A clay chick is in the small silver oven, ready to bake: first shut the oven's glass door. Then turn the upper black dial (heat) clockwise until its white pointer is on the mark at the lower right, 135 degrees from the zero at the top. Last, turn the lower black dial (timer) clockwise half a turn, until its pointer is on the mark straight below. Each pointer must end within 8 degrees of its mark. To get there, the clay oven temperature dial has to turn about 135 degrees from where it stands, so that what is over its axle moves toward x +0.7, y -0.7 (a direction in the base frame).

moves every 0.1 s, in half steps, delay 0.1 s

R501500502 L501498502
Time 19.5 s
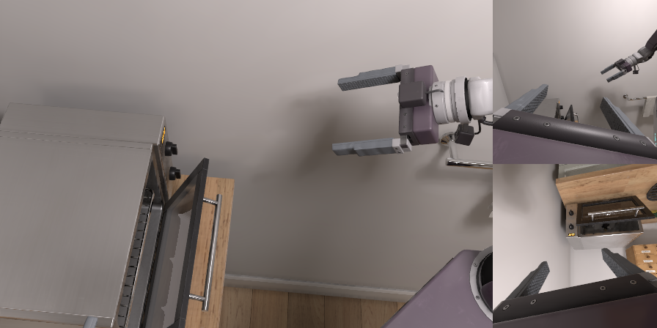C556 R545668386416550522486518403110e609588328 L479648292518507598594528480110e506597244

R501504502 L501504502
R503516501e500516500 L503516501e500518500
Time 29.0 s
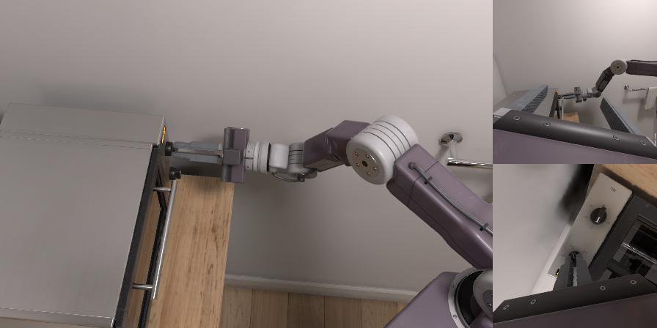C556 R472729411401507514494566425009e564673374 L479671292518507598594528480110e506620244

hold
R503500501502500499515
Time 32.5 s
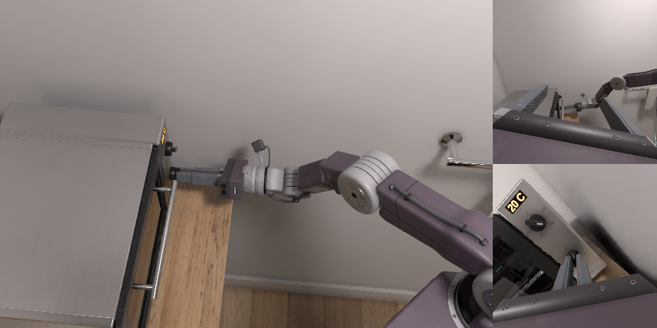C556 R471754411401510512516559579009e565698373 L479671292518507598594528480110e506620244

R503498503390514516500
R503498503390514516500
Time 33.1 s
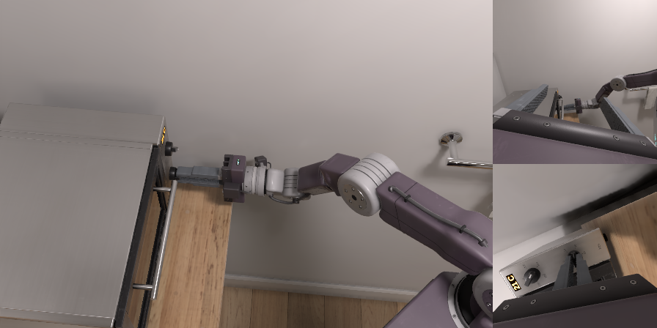C556 R472754411401507512503596473009e565699373 L479671292518507598594528480110e506620244

R501502504391512511500
R501502504391512511500
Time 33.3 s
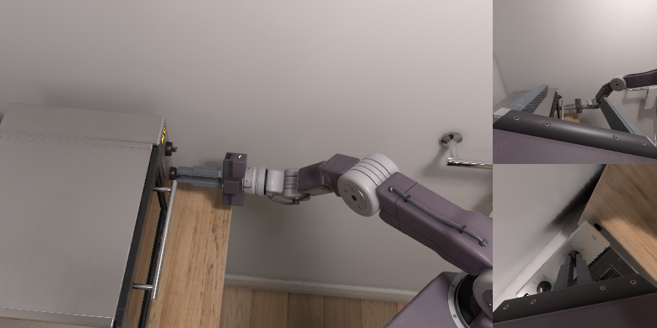C556 R472754411401507513497578438009e565699373 L479671292518507598594528480110e506620244

R501502504389512512500
R503504503394510513500
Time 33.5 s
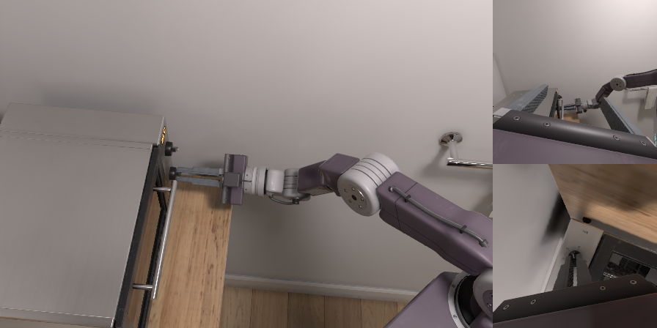C556 R472754411401508513492548412009e565699373 L479671292518507598594528480110e506620244

R503504503416510510500
R503504501443508507500
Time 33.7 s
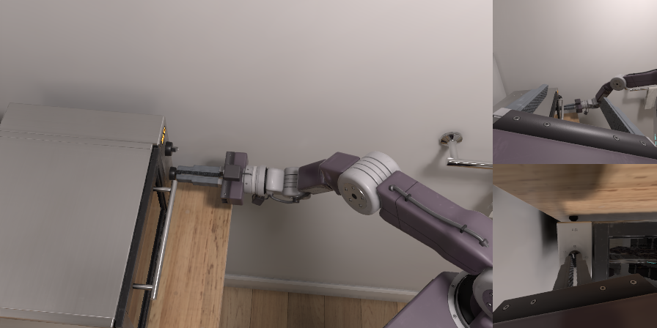C556 R472754411401508513488513401009e565698373 L479671292518507598594528480110e506620244

R503504501469506503500
hold
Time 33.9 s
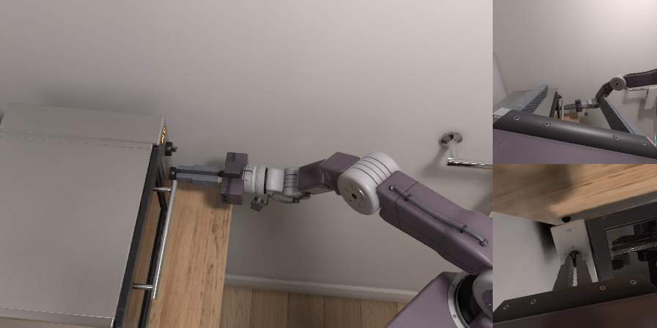C556 R472754411401508513487495401009e565698373 L479671292518507598594528480110e506620244

hold
R503498501500500500500
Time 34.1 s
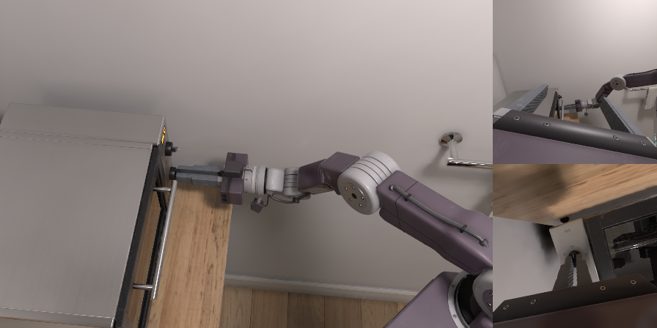C556 R472754411401508513486493401009e565698373 L479671292518507598594528480110e506620244

hold
hold
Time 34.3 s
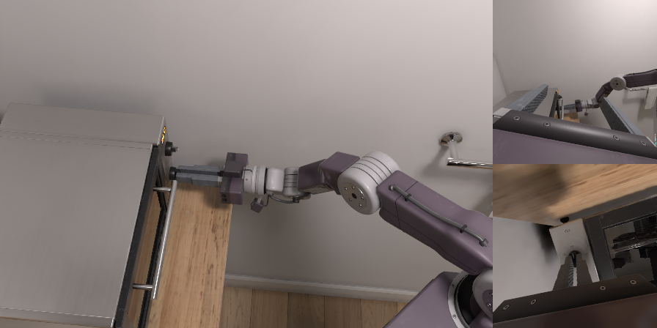C556 R472754411401508513487493401009e565698373 L479671292518507598594528480110e506620244

hold
R503498501500500500515
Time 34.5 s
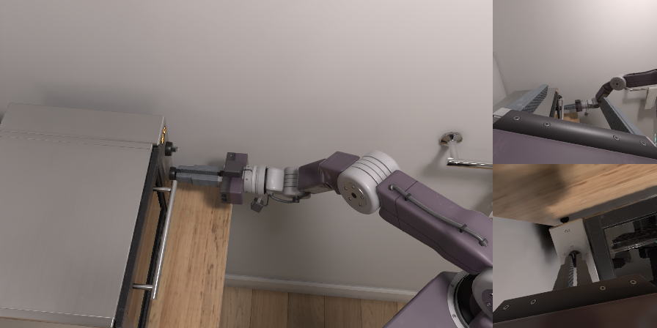C556 R472754411401508513487493401009e565698373 L479671292518507598594528480110e506620244

hold
hold
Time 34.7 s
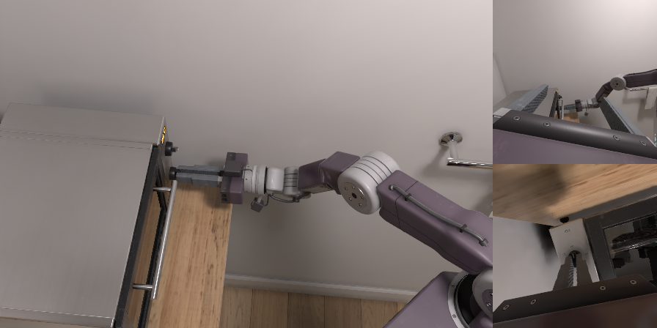C556 R472754411401508512487493401009e565698373 L479671292518507598594528480110e506620244

hold
hold
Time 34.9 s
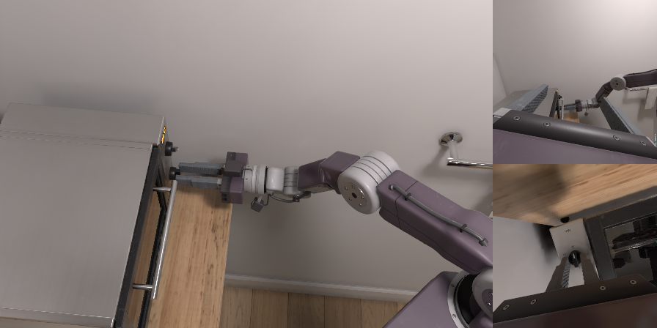C556 R472754411401508513487493401024e565698373 L479671292518507598594528480110e506620244

R516500498500504500500
R535500495
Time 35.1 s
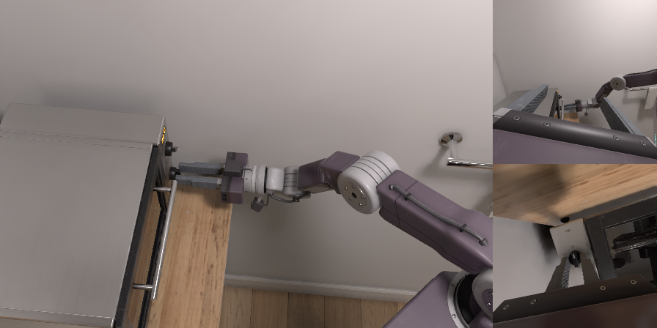C556 R472754411401509513486493401024e565698373 L479671292518507598594528480110e506620244

R555496494
R574490493
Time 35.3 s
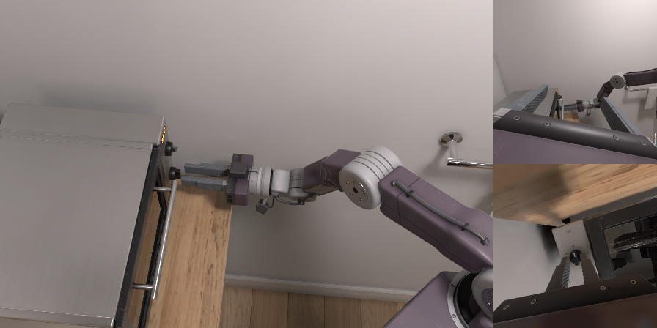C556 R476754411401509515485493401024e565695374 L479671292518507598594528480110e506620244

R583482492
R583478492
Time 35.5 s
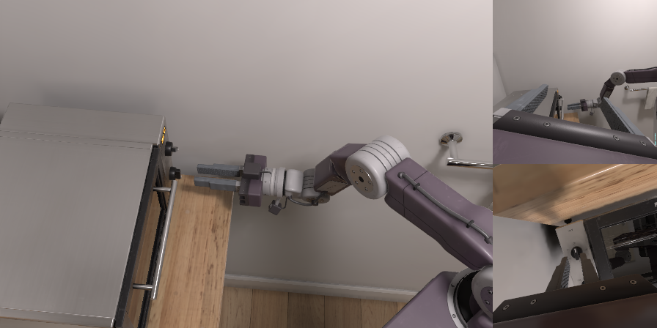C556 R484753410402509515484493401024e568691377 L479671292518507598594528480110e506620244

R570478493
R553480493
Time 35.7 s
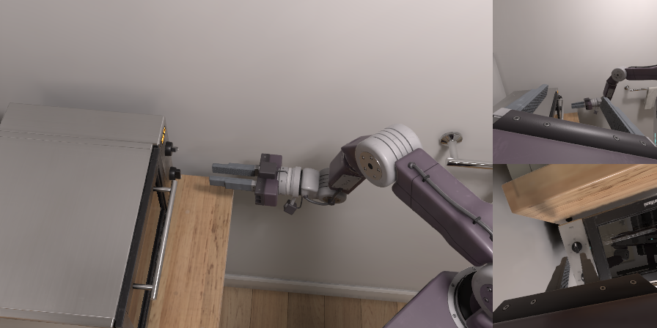C556 R493751410402509515484493401024e571686380 L479671292518507598594528480110e506620244

R530486495
hold
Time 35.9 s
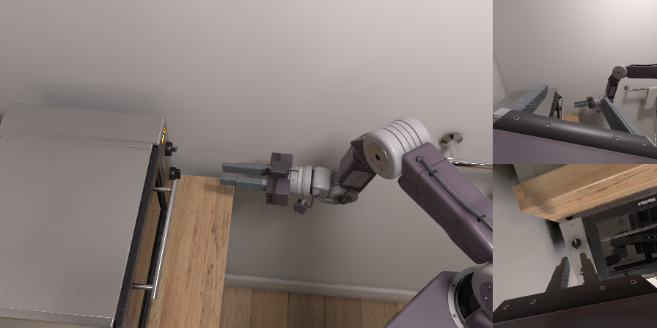C556 R497749409402509515484493401024e574683382 L479671292518507598594528480110e506620244

hold
hold
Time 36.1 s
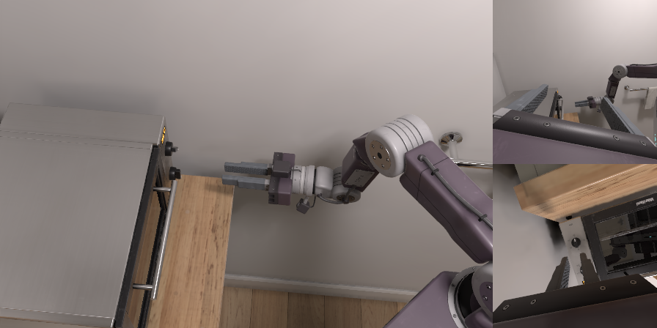C556 R498749409401509515485493401024e575682382 L479671292518507598594528480110e506620244

hold
hold
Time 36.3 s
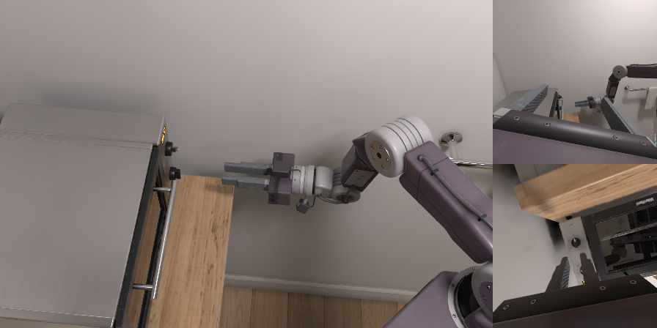C556 R498749409401509514485493401024e575682382 L479671292518507598594528480110e506620244

hold
hold
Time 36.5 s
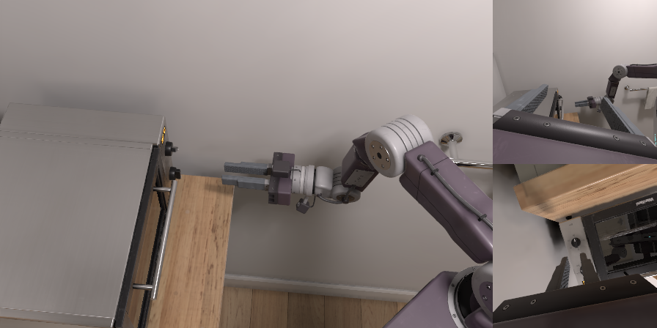C556 R498749409401509514485493401024e575682382 L479671292518507598594528480110e506620244

hold
hold
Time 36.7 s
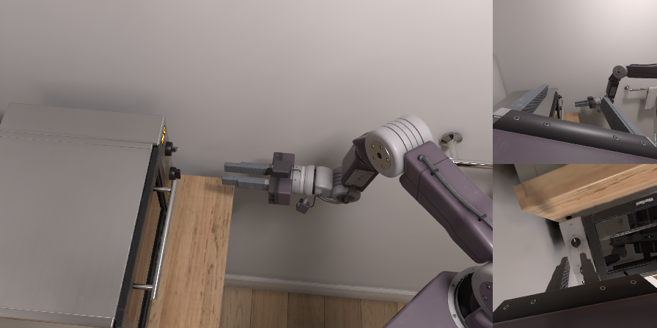C556 R498749409401509514485493401024e575682382 L479671292518507598594528480110e506620244

hold
hold
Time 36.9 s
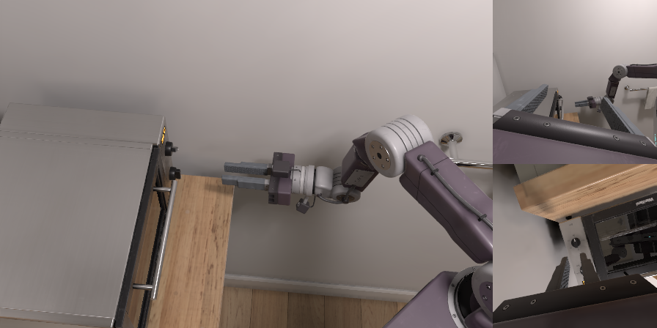C556 R498749409401509514485493401024e575682382 L479671292518507598594528480110e506620244

hold
hold
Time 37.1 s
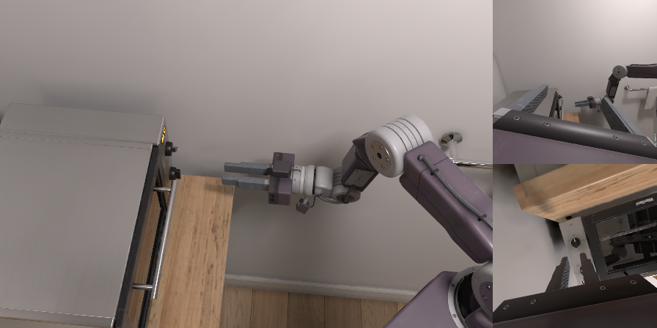C556 R498749409401509514485493401024e575682382 L479671292518507598594528480110e506620244

hold
hold
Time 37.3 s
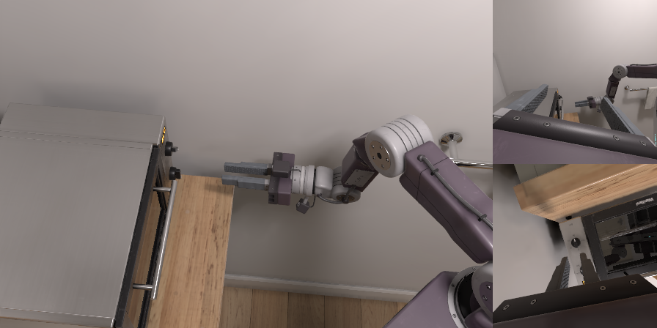C556 R498749409401509514485493401024e575682382 L479671292518507598594528480110e506620244

hold
hold
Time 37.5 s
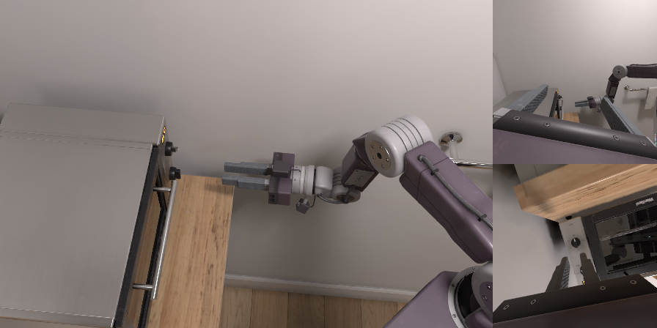C556 R498749409401509514485493401024e575682382 L479671292518507598594528480110e506620244

done
